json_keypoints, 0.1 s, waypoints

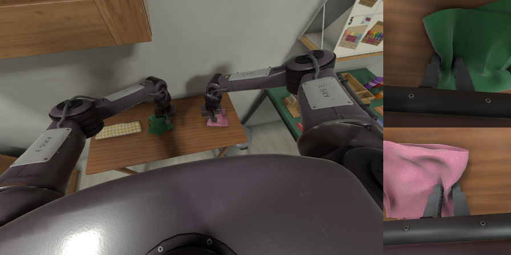R 501 -204 774, 7 -5 -100, 4 100 -5, 15. L 538 55 774, 7 6 -100, -1 100 6, 21. Base. Head -12 63. Camera 117 -13 1456, 44 -9 -89, -20 -98 0
{"right": {"points": [493.0, -198.2, 893.8, 500.7, -221.6, 775.1, 502.0, -187.0, 773.4]}, "left": {"points": [529.7, 48.2, 893.6, 537.9, 75.2, 775.2, 538.3, 34.6, 773.0]}, "base": [0.0, 0.0, 0.000], "head": [-0.201, 1.100]}

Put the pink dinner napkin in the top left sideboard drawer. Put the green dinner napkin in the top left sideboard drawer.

{"right": {"points": [492.6, -201.2, 891.9, 500.2, -222.8, 773.1, 501.2, -192.2, 771.6]}, "left": {"points": [530.1, 52.3, 891.8, 537.8, 77.1, 773.3, 538.2, 41.5, 771.2]}, "base": [0.0, -0.7, 0.000], "head": [-0.198, 1.098]}
